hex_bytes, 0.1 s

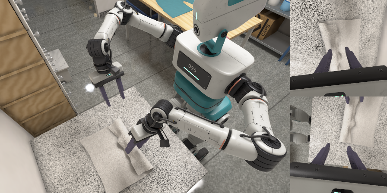R -136 658 479, 13 98 -17, -83 1 -56, 62. L -48 725 279, -40 91 -12, -75 -40 -53, 48. Base. Camera 817, 0 80 60, 100 0 0

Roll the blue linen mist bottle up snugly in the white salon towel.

7CE7DD7CC80080080084479C7A980166085C843A58800800800
